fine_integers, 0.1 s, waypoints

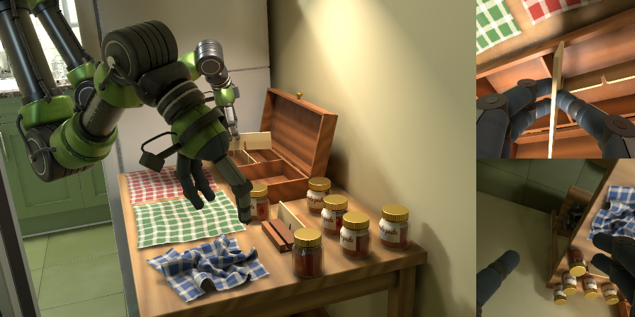R 385 -622 243, 23 12 -97, -45 89 0, 72, tips 0 -45 145, 12 44 147, -12 44 147. L 566 47 143, 11 -17 -98, 43 90 -10, 0, tips 0 7 144, 12 -8 146, -12 -8 146. Base. Camera 267 -1223 522, 22 92 -33, 96 -26 -7
38481,-62155,24345,-6695,28085,867,7249,0,-4510,14533,1152,4449,14667,-1151,4450,14667,56633,4716,14302,6518,29196,-2093,0,0,677,14411,1151,-800,14560,-1152,-755,14613,0,0,0

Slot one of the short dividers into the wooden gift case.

38454,-62171,24254,-6620,28083,961,7226,0,-4564,14550,1151,4509,14632,-1151,4510,14632,57019,12675,13967,2630,29692,-1847,0,0,-1830,12813,1151,1258,13520,-1151,1526,13330,-24,31,2
